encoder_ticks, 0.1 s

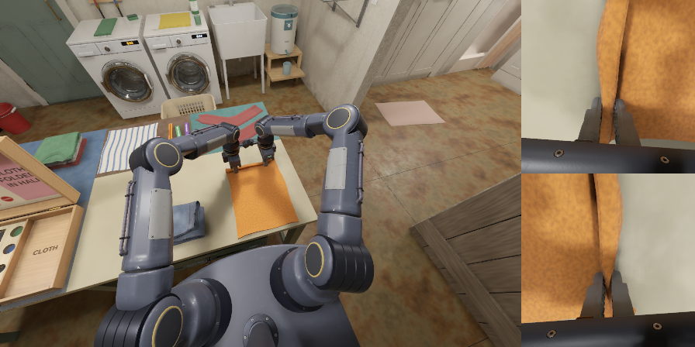R joints 19 64 31 75 -56 62 -58, 567 -197 835, -4 0 -100, 100 0 -4, 7. L joints -15 78 17 54 -38 65 -47, 570 -51 834, -5 0 -100, -100 0 5, 13. Torso joints 554. Base. Head -16 56. Camera 42 -21 1556, 54 -16 -83, -28 -96 0
2259,2771,2397,2900,1409,2756,1390,7,1872,2938,2239,2662,1617,2787,1509,13,554,0,0,2048,1864,2681

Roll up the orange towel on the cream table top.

2260,2772,2395,2905,1407,2752,1392,5,1873,2939,2238,2668,1616,2781,1512,12,554,0,0,2048,1864,2681
